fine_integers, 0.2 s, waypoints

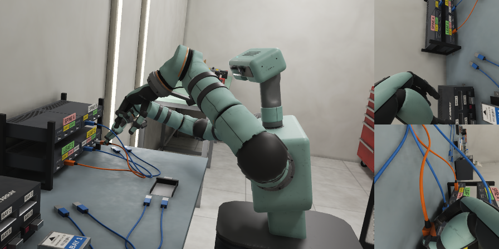R 681 -281 73, 59 0 -81, 1 100 0, 6, tips 14 26 104, 14 52 105, 6 37 53. L 445 344 314, 28 41 -87, -82 57 0, 26, tips 13 -13 105, 13 -66 106, 5 -37 62. Base. Camera 204 1256 561, 10 -97 -23, -98 -13 11
68055,-28068,7271,74,25128,-20,602,1354,2583,10414,1361,5178,10533,554,3710,5307,44517,34384,31396,-12355,23573,3315,2601,1259,-1263,10462,1298,-6558,10559,547,-3691,6235,0,0,0

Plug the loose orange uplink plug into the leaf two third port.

68791,-28098,7269,72,25129,-34,0,1478,4206,9864,1579,3625,9958,550,3712,5298,44533,34394,31384,-12359,23578,3301,2582,1238,-1331,10506,1274,-6535,10568,549,-3700,6234,17,0,1
